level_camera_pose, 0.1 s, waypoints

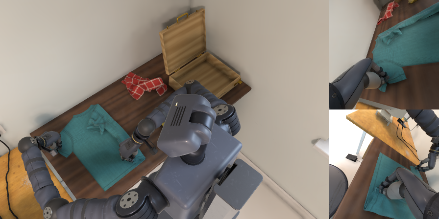R -112 1231 567, 6 100 6, -88 8 -47, 0, tips 15 41 125, 22 50 126, 6 51 126, -13 47 121, -27 49 109. L -464 1243 625, 0 100 -1, -35 -1 -94, 0, tips 12 -46 124, 22 -51 126, 3 -53 127, -13 -47 122, -28 -49 109. Base. Camera 1266, 3 82 57, 100 -4 0
R472808392506600506412508453000t500500500i500500500m500500500r500500500l500500500 L384811406500600499465499406000t500500500i500500500m500500500r500500500l500500500 B500500500

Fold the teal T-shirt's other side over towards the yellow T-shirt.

R472807392506600505412508453000t506539478i496476488m499488494l500501500 L384811406500600500465500406000t508463478i497522489m502515492r500499500
